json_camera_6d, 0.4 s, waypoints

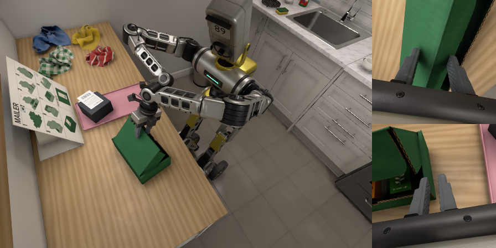R -223 -45 929, -64 75 19, -64 -65 42, 15. L -182 37 824, -30 71 64, 68 -31 66, 44. Base. Camera 864, 7 -58 -81
{"right": {"position": [-0.223, -0.045, 0.929], "rotation": [-0.434, -0.145, -0.889, -0.636, -0.649, 0.417], "gripper": 0.015}, "left": {"position": [-0.182, 0.037, 0.824], "rotation": [-0.667, -0.634, 0.391, 0.682, -0.308, 0.664], "gripper": 0.044}, "base": [0.000, 0.000, 0.000]}

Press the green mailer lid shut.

{"right": {"position": [-0.299, -0.106, 0.953], "rotation": [-0.648, -0.210, -0.732, -0.567, -0.509, 0.647], "gripper": 0.015}, "left": {"position": [-0.183, 0.043, 0.832], "rotation": [-0.651, -0.644, 0.401, 0.688, -0.280, 0.669], "gripper": 0.044}, "base": [0.000, 0.000, 0.000]}
